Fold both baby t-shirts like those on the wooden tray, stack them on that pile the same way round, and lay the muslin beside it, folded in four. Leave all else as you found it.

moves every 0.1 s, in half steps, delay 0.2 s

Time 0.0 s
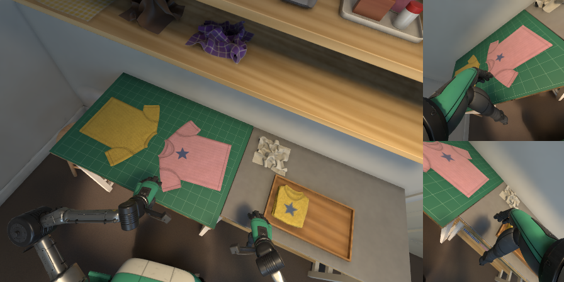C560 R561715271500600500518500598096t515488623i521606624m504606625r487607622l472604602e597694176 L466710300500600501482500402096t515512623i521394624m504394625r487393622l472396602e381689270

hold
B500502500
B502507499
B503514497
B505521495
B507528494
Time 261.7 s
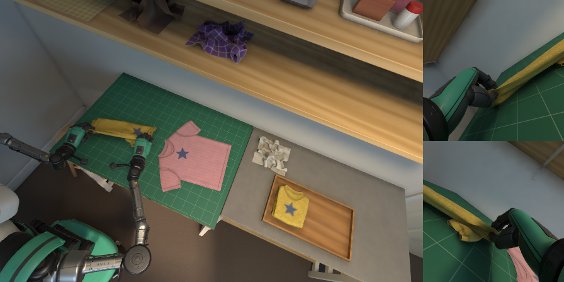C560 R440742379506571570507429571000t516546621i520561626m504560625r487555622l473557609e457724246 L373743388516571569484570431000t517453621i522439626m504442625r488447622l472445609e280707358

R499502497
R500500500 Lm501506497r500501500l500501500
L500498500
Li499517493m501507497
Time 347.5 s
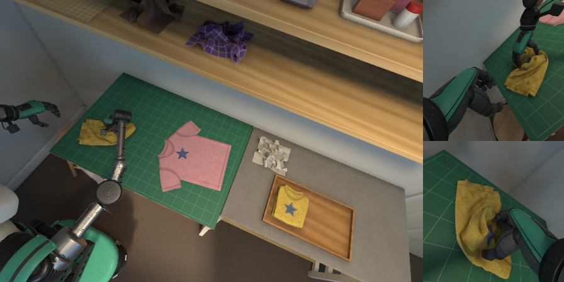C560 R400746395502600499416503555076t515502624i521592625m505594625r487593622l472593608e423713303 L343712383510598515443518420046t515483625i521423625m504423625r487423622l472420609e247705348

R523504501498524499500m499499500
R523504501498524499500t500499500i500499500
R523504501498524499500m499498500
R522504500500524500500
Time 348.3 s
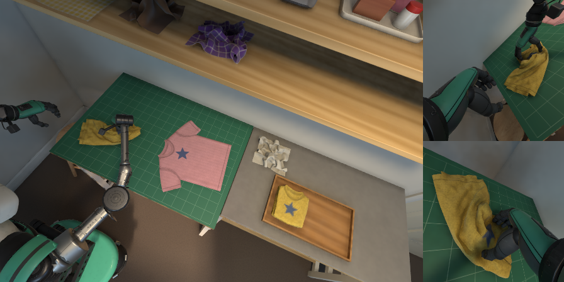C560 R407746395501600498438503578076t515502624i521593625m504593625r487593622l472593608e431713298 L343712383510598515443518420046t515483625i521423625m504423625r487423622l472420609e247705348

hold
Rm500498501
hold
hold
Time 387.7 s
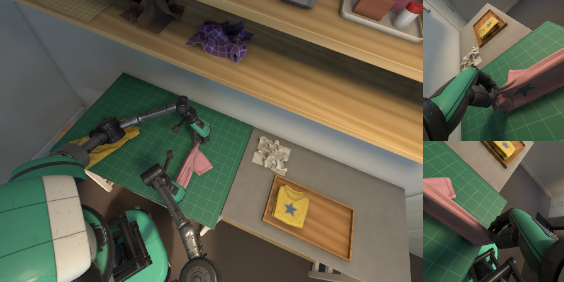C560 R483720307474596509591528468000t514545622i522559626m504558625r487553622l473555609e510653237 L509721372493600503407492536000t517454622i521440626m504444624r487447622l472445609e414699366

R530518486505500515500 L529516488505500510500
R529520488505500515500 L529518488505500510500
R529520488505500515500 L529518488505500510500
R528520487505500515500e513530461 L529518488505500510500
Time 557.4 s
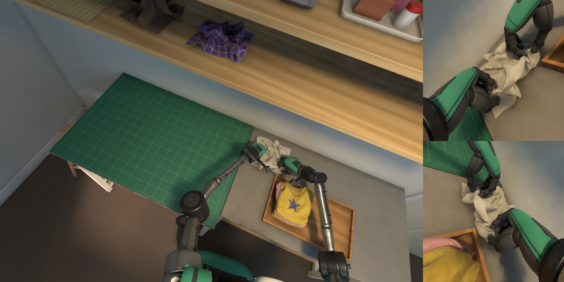C560 R622747351496600509462490592012t516538621i521565625m504566625r488564622l473566609e637710242 L588749365506600506428508431019t515466623i521433626m504432625r487433621l473431609e506698289

R503510495t501513495i500489497m500494498r500498500 L495508497t502482493i499512496m500507497l500503500
R503508495500500500500t502514494i500489497m500493498l500499500 L497506498m500506498r500502500l500502500
Rr500498500 L497504498500500500500t502490496
R504508493t501510496i500491497m500495499r500498500l500498500 L497504498501500498500t502490496i500508498m500503500r500502500l500502500
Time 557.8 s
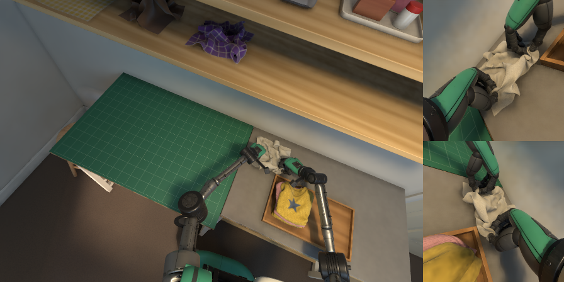C560 R622748350496599510461490592002t516544620i521561624m504564624r488562622l473564609e637711241 L587750364506600506428509431001t515456620i520442623m504437623r487439621l473437609e505698288

Rt501510496 L497504498m500503500r500502500
R503508495499500502500t501511496i499490497m500495499r500498500l500498500 L497506498t502490496i500509497m500504500r500502500l500502500
R503508495m501494498r500498500 L498506496500500500500t503489496i500510497r500502500l500502500
R503510495500500500500 L496508495m500504499r500502500l500502500
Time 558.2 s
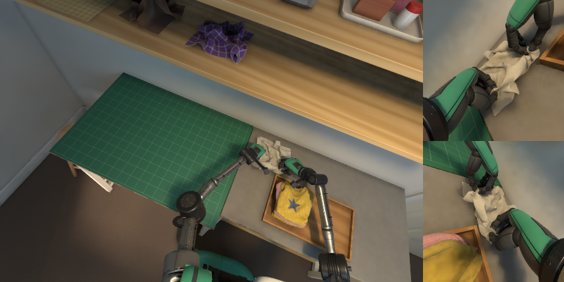C560 R622747349496599510462489592001t516546620i521561624m504563624r488560622l473562609e638712240 L587750364507599507428510431000t515455620i521442624m504440623r487441621l473439609e503699288

R503510495t501511495i500488496r500498499l500499500 L497508498500500500500i499511497m500504499r500502500l500502500
Rm500494498 L497508498500500500500t503488495i499512496m500505499r500502500l500502500
Rl500499500 Li499513496
Rr500499500 L498508499t503487494m500505498r500502500l500502500
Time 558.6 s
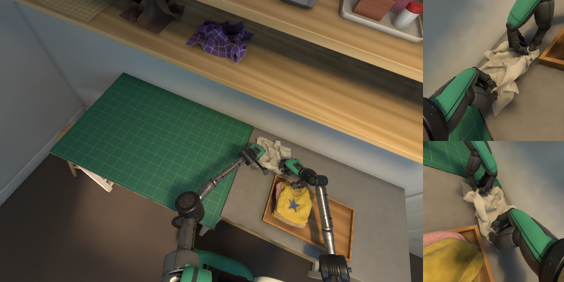C560 R622747349496599512461488591000t516546620i521561624m505562624r488559622l473560609e639713239 L586750364508599508428511431000t515454620i521441625m504440624r487443621l473441609e502700288

R502508497l500499500
Rr500499500 Lt503486494i499513495m500506498
Rt501512494m500494498
Lr500501500
Li500514495l500501500
Rt501512495r500499500
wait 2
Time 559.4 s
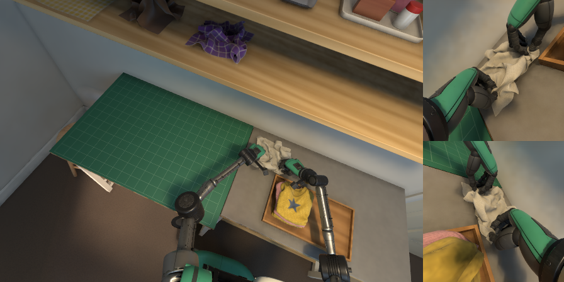C560 R622747349496599511461488591000t516546620i521561624m504561624r487558622l473559609e639713239 L586750364508599508428512431000t514454621i520441625m504441624r487446622l473444610e502700288

Ri499487496r500499500
Rl500499500 L498508499
R501500498r500498500 L497498498
R503490499t501513494m500494498 L497488498
R503478499 L497476501500498500500t503485493r500501500
R500468500500502500500i500487496 L496466502i499514495
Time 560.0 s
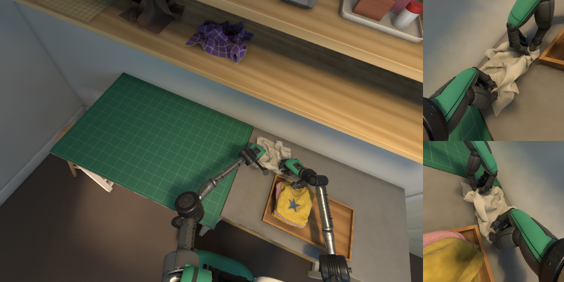C560 R622747349496599511461488591000t516546621i520561625m504560624r487557622l473558609e639713239 L586750363508599508428511431000t515454621i521442625m504441624r487446621l473445609e501700288

R497462501l500499500 L494462501
R497460501500502500500m501495498r500499500 L493460500m500506498
R497460501500502500500t501515493i499486495m501494498 L492460502l500501500
R497458501 L491456503500498500500
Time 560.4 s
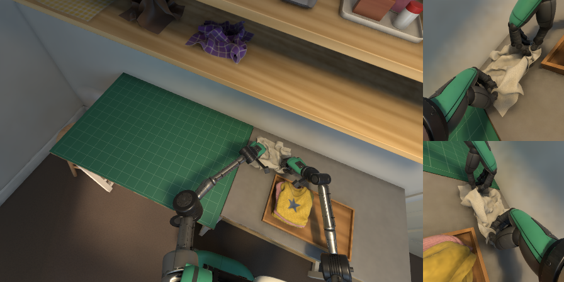C560 R622742349496599511462488592000t516546621i521560625m503559624r487556622l473558609e640711239 L585743364508599508429511430000t515455621i522442625m504441625r487447621l473445609e500698289

R494456501500502500500 L488454504t503484493i498514495m501506498
R492454502500504500500l500499500 L484454502501498498500
R486454503500504500500r500499500 L480454501501496498500r500501500
R483450504502504501500 L479450503i499515494m500507497l500501500
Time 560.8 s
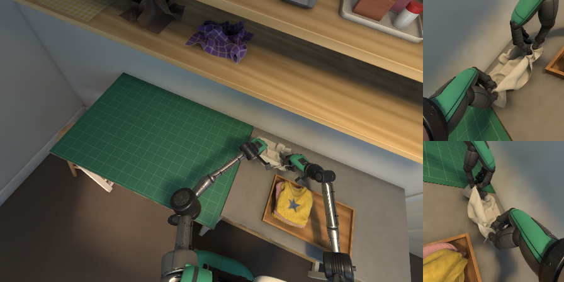C560 R622733349496599511464488592000t516545621i521560625m504559624r487555622l473557609e640709241 L583734365508599508430512430000t515455621i521442625m504442625r487447621l473445609e498695290

R481450504502504501500 L475450505500496500500t503483492
R479450503502506501500 L473452504500496500500i500515494
R476450504502506501500 L472450503501496498500e473478504
R475450503502506501500 L469448504501496498500
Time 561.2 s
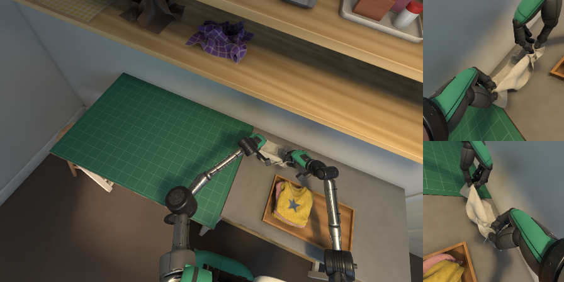C560 R619723350496599512467488593000t516545621i520560625m504559624r487554622l473556609e640706243 L579724366508599509432513428000t514455621i520442626m503442625r487448621l473446609e493692291

R475450503502506501500 L470450502501496498500
R476450501503504499500 L472452503501496498500
R476452501503504499500 L472452503501496498500
R476454501502506501500 L473454501501498498500
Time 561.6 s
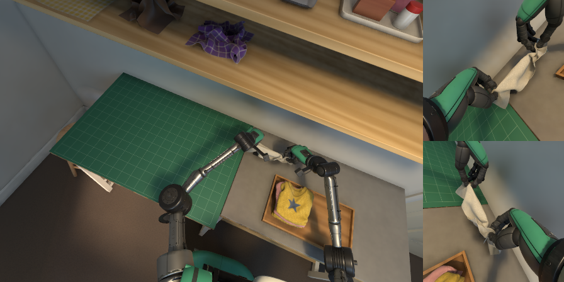C560 R613712350496599513471486595000t516545621i520560625m504559624r487554622l473556609e639703246 L573714366509599511434514426000t515455622i522443626m503442625r487448621l473446609e488688292

R476456501503506502500 L471454500501498498500
R477458499 L471456500503498499500
R478460497503504499500 L472460499503496499500
R478460497503504499500 L474462500501496498500
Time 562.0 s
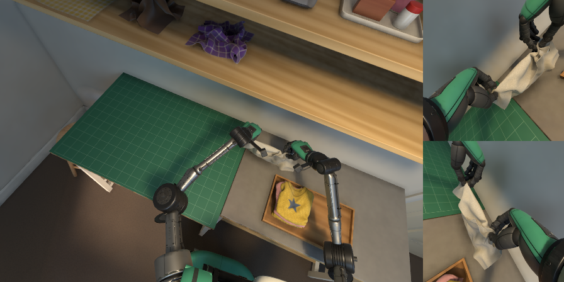C560 R608702351495599515475484595000t516545621i520560625m504559624r487554622l473556609e637699249 L567704367510599512436516425000t515455622i522443626m503442625r487448621l473446609e484685292

R478464497503504499500 L475464498501498498500
R478466497503504502500 L475466498501498498500
R479470499502504501500 L477470499501498498500
R481472500502504501500 L479472499
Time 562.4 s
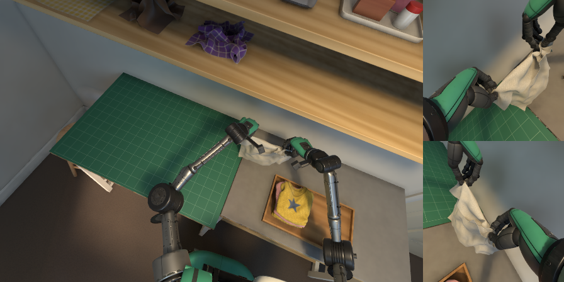C560 R604694350496598517477482596000t516545621i520560625m504559624r487554622l473556609e635696251 L561696367511598514438518423000t515455622i522443626m503442625r487448621l473446609e480683291

R482474498e501484506 L482474498503500499500
R485480497503502499500e508482503 L484478499
R492486497 L488486500
L496494499500498500500
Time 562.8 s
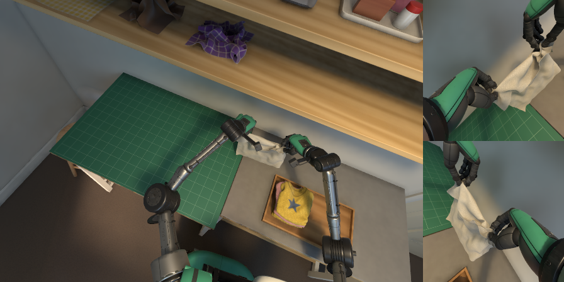C560 R599689350496598519480481596000t516545621i520560625m504559624r487554622l473556609e634693253 L557690367512598515439519423000t515455622i522443626m503442625r487448621l473446609e478681291

hold
hold
hold
hold
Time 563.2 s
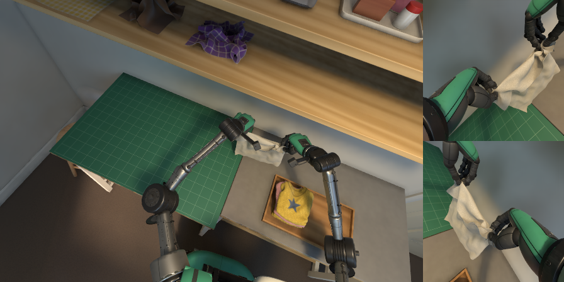C560 R598687350496598520480480596000t516545621i520560625m504559624r487554622l473556609e634692253 L555688367512598516440520423000t515455622i522443626m503442625r487448621l473446609e477680291

hold
hold
hold
hold
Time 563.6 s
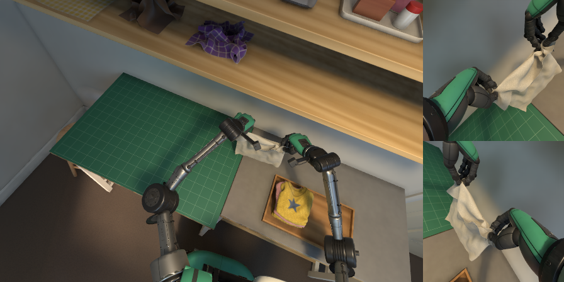C560 R598687350496598520480480596000t516545621i520560625m504559624r487554622l473556609e634692253 L555688367512598516440520423000t515455622i522443626m503442625r487448621l473446609e477680291

hold
hold
hold
hold
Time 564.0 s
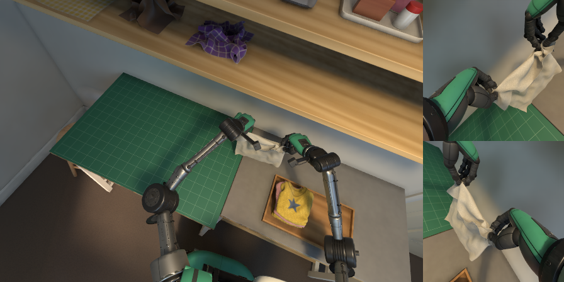C560 R598687350496598520480480596000t516545621i520560625m504559624r487554622l473556609e634692253 L555688367512598516440520423000t515455622i522443626m503442625r487448621l473446609e477680291

hold
hold
hold
hold
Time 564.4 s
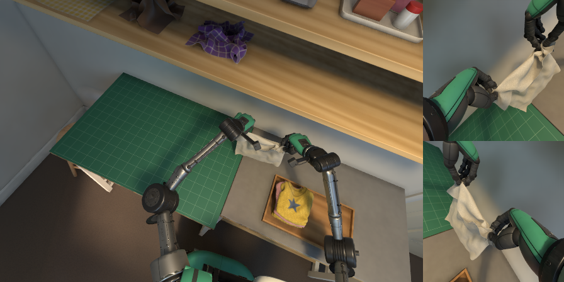C560 R598687350496598520480480596000t516545621i520560625m504559624r487554622l473556609e634692253 L555688367512598516440520423000t515455622i522443626m503442625r487448621l473446609e477680291

hold
hold
hold
hold
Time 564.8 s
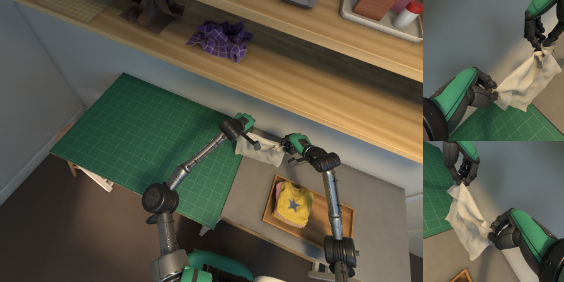C560 R598687350496598520480480596000t516545621i520560625m504559624r487554622l473556609e634692253 L555688367512598516440520423000t515455622i522443626m503442625r487448621l473446609e477680291

hold
hold
hold
hold
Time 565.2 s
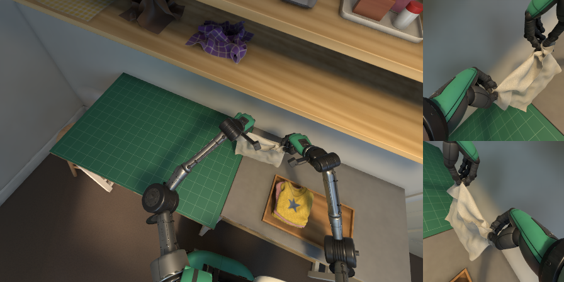C560 R598687350496598520480480596000t516545621i520560625m504559624r487554622l473556609e634692253 L555688367512598516440520423000t515455622i522443626m503442625r487448621l473446609e477680291

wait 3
B500503503
B499513513
B498526526
B497537538
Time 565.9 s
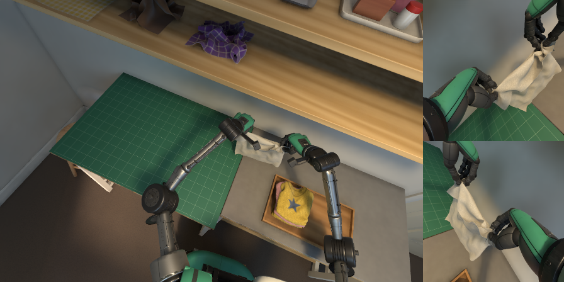C560 R597687350496598520480480596000t516545621i520560625m504559624r487554622l473556609e634692253 L554688367511598516440520422000t515455622i522443626m503442625r487448621l473446609e476680290

R482498502 B496546547
B496551552
B496550551
B496546547
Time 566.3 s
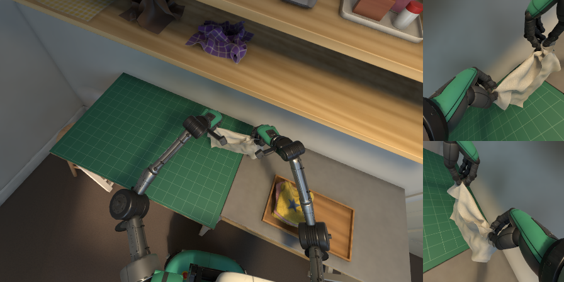C560 R561687359494598519468480593000t516545621i520560625m504559624r487554622l473556609e613692265 L516688370510598517450520416000t515455622i522443626m503442625r487448621l473446609e452680285

B496538539
B498527528
B499513514
hold
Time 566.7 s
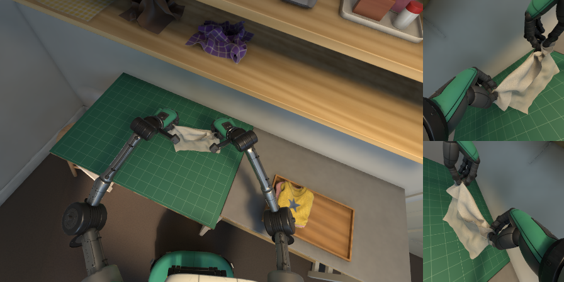C560 R521687362492598518457480588000t516545621i520560625m504559624r487554622l473556609e584692276 L475688368508598518461520410000t515455622i522443626m503442625r487448621l473446609e422680275

hold
hold
hold
hold
